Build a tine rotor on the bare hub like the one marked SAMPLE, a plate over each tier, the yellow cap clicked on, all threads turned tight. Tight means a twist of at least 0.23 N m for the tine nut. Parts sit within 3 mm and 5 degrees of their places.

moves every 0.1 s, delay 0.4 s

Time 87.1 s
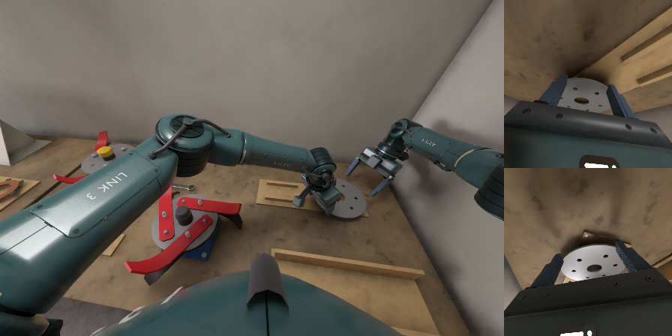C543 R597623357469594485543500410098e603554293 L556623337531594515456500590074e472545310

R494500497 L506500502
R494500497 L506500502
L505499502500500499500
R494499498 L505498502
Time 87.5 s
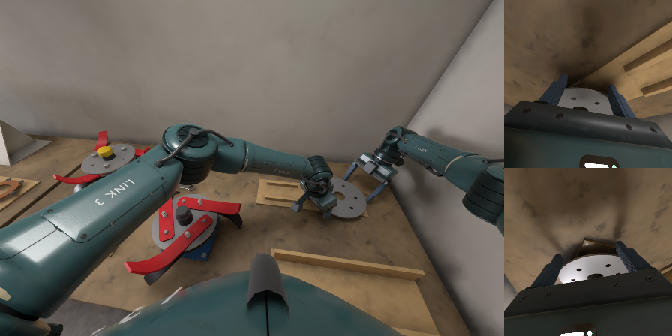C543 R596628356469594485543500410098e603556293 L556628338531594515456500590074e473548309

hold
hold
R493494498 L503493501
R490488498 L500487501
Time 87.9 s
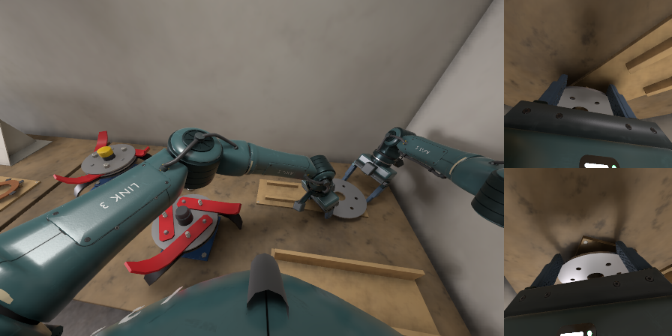C543 R596628356470594486542500409099e605555291 L557628338530594515456500590074e475549308

R482477496 L492476499
R472468493 L482467496
R461462490 L470461494
R453461488 L462460492
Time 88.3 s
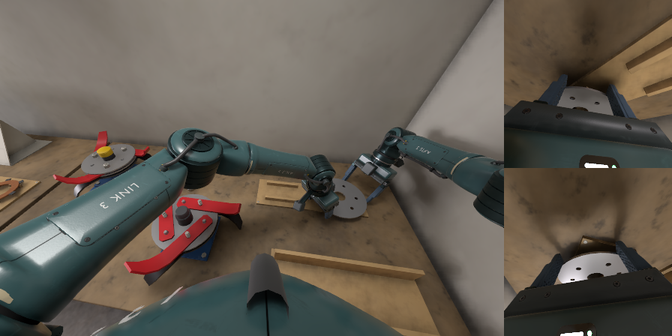C543 R596627355470594486543500409099e606554291 L556627338529594514456500590074e473548309

R448460486 L458459490
R447460485 L456460490
R446461485 L456461490500500499500
R447464485e495484506 L456464490e452472493
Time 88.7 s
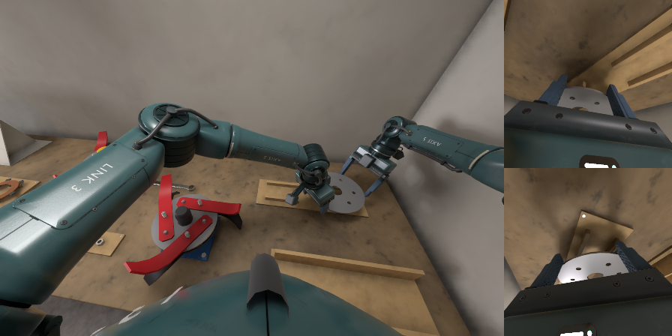C543 R585614353471595486542500409099e611547287 L545614335530594515456500590074e458534314

R447473485e492487508 L456472490e452477490
R446483485e489492510 L456482490e451484488
R447492485 L457490490
R447496484 L456494490
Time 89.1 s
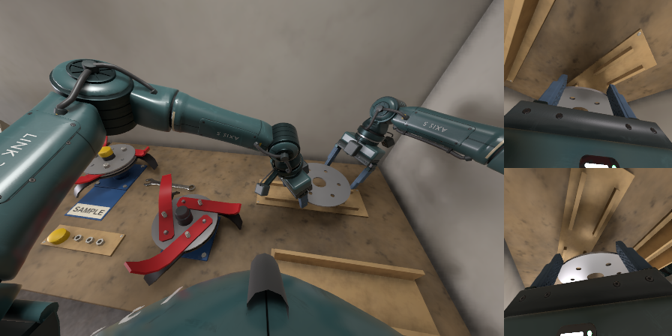C543 R565599347471595486542500409099e612541287 L526599330529595514457500590074e437521313

R447497484 L456497490
R447497484 L455497490
R447497484 L455497491
R447498484 L455497491e455503470
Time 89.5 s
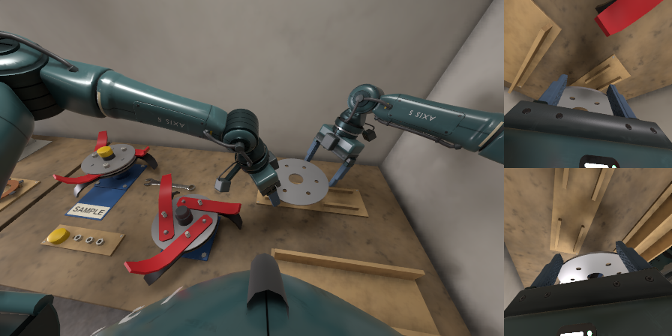C543 R544593342471595486542500409099e606538292 L505593324529595514457500590074e417517307

R448498484 L456497491e456504466
R448498484 L456497490e457509462
R448498484 L456497490e458513457
R447498483 L454497490e461517452
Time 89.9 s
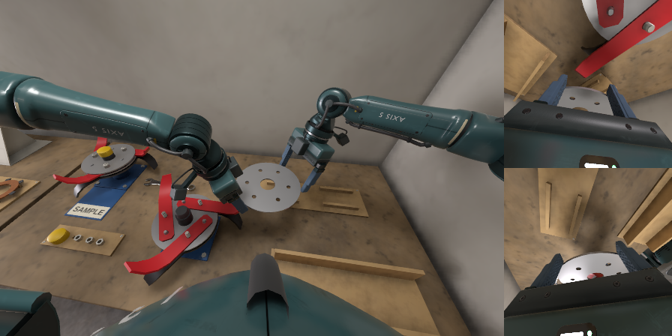C543 R524593337471595486542500409099e597538298 L485593319530594514457500590074e396519296

R447498483 L454497490
R448497483 L455498491
R449498483 L456499491500498499500
R451499484 L458499491
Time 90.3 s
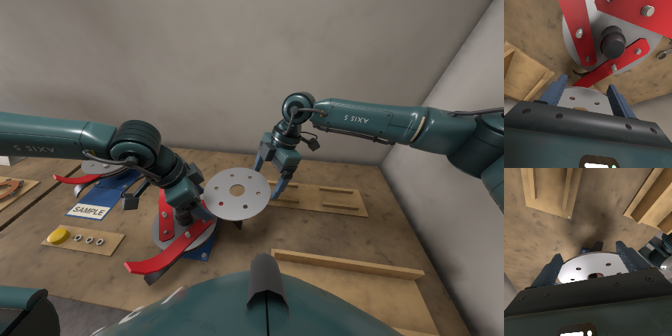C543 R504593332471595486542500409099e584538305 L465593313530594514457500591074e378524278

R458504486e466502505 L465504493
R468510488e476504502 L474509495
R480511491 L486511498
R489509493 L495509501
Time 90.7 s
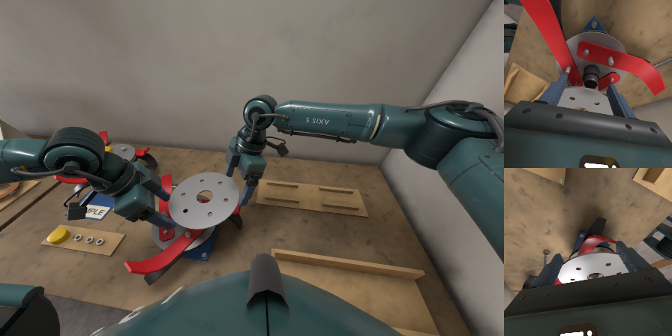C543 R484593326471595487541500409099e568537309 L445593308530594513458501591074e367536255

L500503502
R495500495499498502500
hold
L502498503
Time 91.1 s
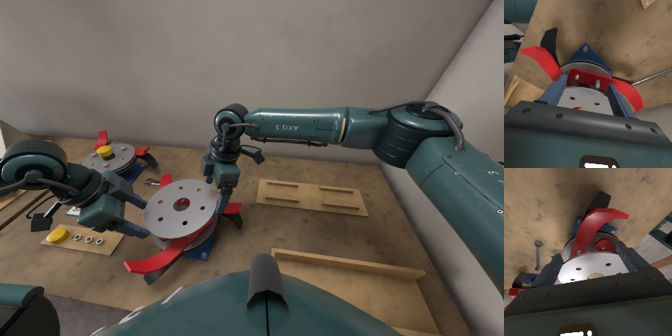C543 R474597324471595487542500409099e561538309 L435597305530594513458501591074e366541245

L502499503
R495503495 L502503502
R494508495500497502500 L502507500502497499500
R494510495 L502509500
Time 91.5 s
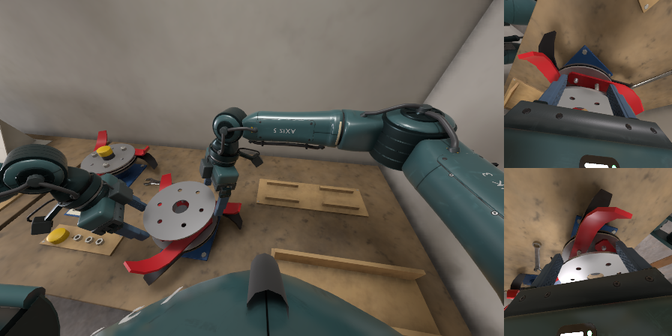C543 R473598324471595486542500409099e561539309 L435598305530594513458501591074e366541245

R495509495 L503508502
R495505495499498502500 L503504503
L503500503
hold
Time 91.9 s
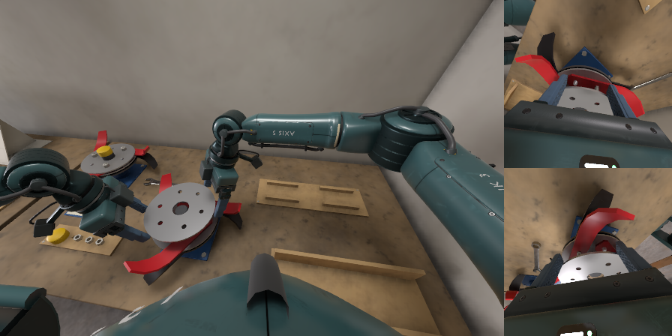C543 R473601323470595486543500410099e560541309 L435601305529594514456500590074e366542244

hold
hold
R496499495 L503498503501499499500
R496500494499499502500 L503499503
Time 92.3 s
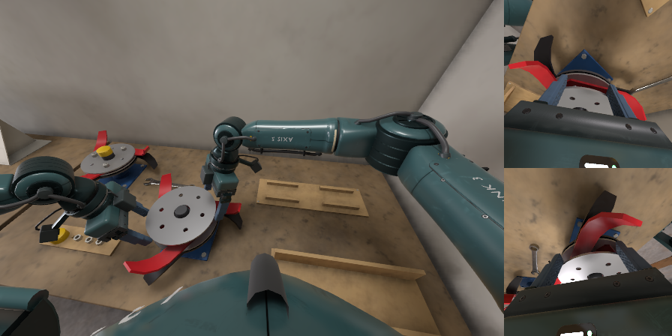C543 R472603323470594486543500410099e560542309 L434603304529595514456500590074e366542244

R496501494 L503501503
R495502495 L503502503
R495504495 L503502503
R495504495 L503503503
R495503495 L503503503
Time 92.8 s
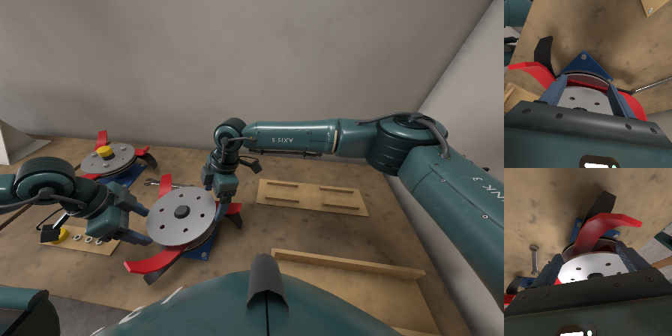C543 R473604323470594486542500409099e560542309 L434604304529595514457500590074e366541245

R495503495 L503503503
R495504495 L503503503
R495504495 L503503503
R495503495 L503503503
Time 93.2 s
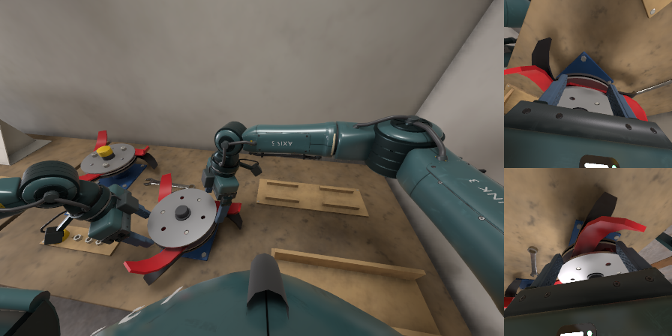C543 R473606323470594486542500409099e560544309 L434606304529595514457500590074e366541245

R496503495 L503502503
L503500503
hold
L503499503501499499500
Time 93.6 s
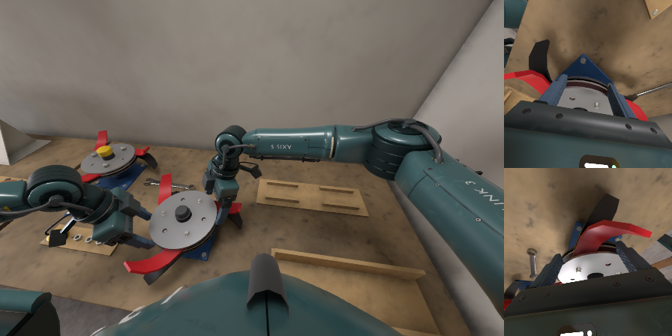C543 R473609323470594486542500409099e560545309 L434608304529595514457500590074e366541246

hold
R496498496 L502499503501499499479
R499498499 L500498501
R501497501 L497497499
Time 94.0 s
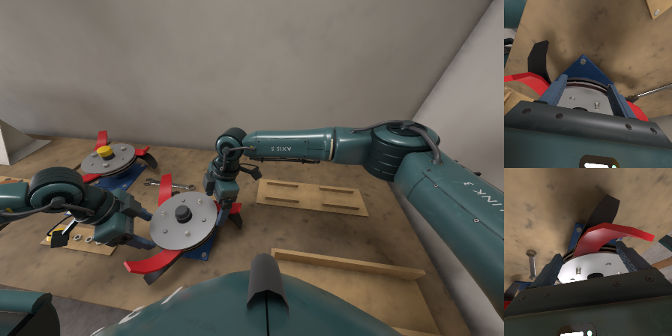C543 R473609323470594486542500409099e560545309 L434609305529595514457500590074e366541246

R503492502 L496492499e498501488
R504486502 L496487499e499501489
R505483502 L491490499e499501488
R506482503501500499500 L483497500499499501500
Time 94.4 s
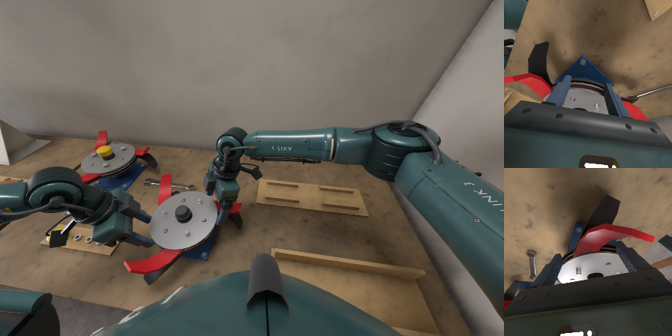C543 R473609323469594485543500410098e561545309 L434609304529595514457500590053e366542245

R515473509502500497500 L469500502498499503500
R528466515503500495500 L456500502498500505500
R542472523504500492500 L446502502497500506500
R551483528504500489500 L441505502497500507500
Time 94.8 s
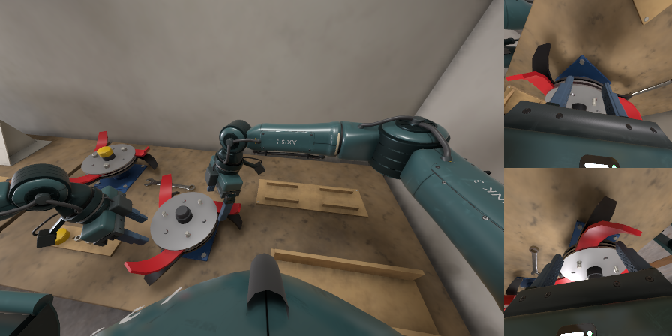C543 R475603325469594486544501410098e563542309 L429606304529595514456500590053e366543240

R556495531505500488500 L438509503497500507500e502505489
R556503531505500488500 L439512504496500507500e500503494
R554506529505500489500 L438515503496500507500e500501499
R547506526504500490500 L438517503497500507500e500500505
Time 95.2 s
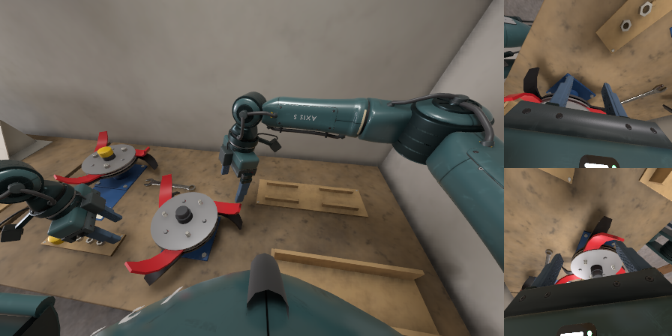C543 R492592334480598491544501410098e571533308 L407607305521597511456500590053e366545231

R534504519503500493500 L438517504497500507500
R521503511502500495500 L439517503497500508500
R510502505 L444514503497500507500
R503500502 L449511503497500506500
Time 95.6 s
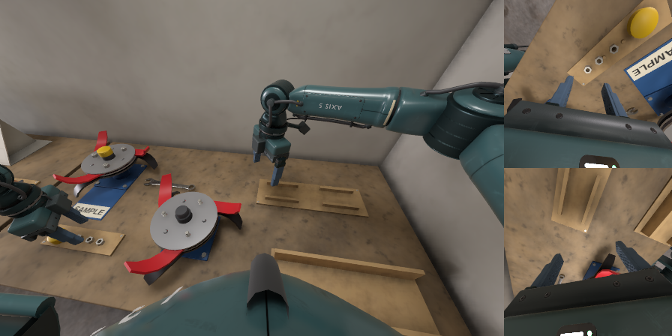C543 R515593346496600498544500410098e579531306 L380613306512599506456500590053e366546230

R500500500 L464507503498500505500
L478504502
L490502501500500502500
hold
